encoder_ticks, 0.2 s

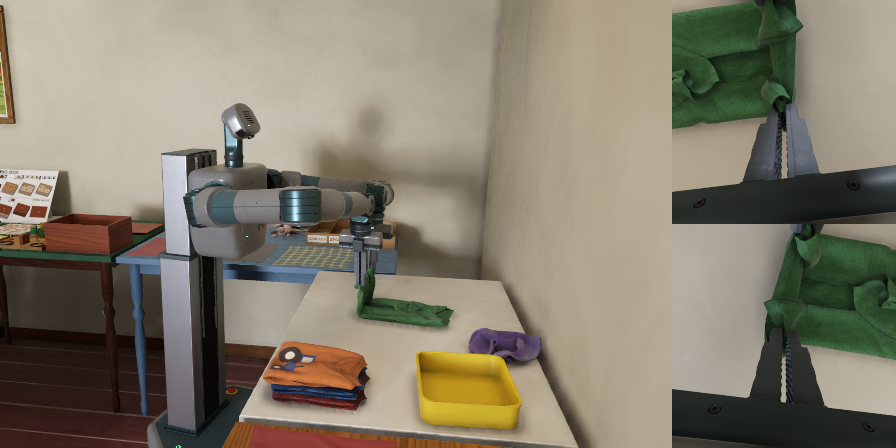R joints 101 30 -101 115 -82 73 -8, 524 -61 899, -1 14 -99, 100 3 0, 6. L joints 84 30 -80 115 88 -91 -4, 526 64 893, 0 -14 -99, -100 -2 0, 6. Torso joints 623. Base. Camera 941 -1720 1472, -28 93 -22, 96 29 2
3196,2387,899,3353,1110,2880,1953,6,2999,2393,1141,3359,3054,1016,1998,6,623,0,0,2048

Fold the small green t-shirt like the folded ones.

3199,2370,901,3266,1135,2892,1880,7,3010,2380,1147,3279,3060,1010,1932,6,624,0,0,2048
